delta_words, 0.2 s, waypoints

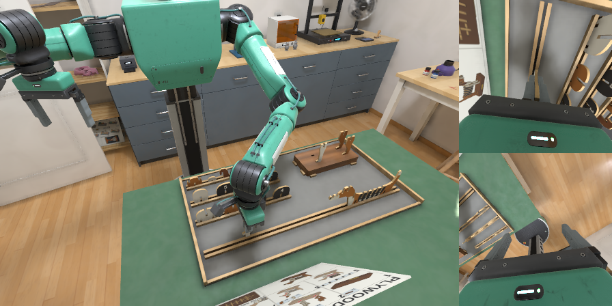R -428 297 503, 0 100 1, -100 0 7, 110. L 34 602 381, 1 100 0, -32 0 95, 6. Base. Camera 687, -2 64 77, 100 3 0

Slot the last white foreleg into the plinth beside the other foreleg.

R right 0 L right 12 up 24 away 31 tipaway 0 close 6 B500500500
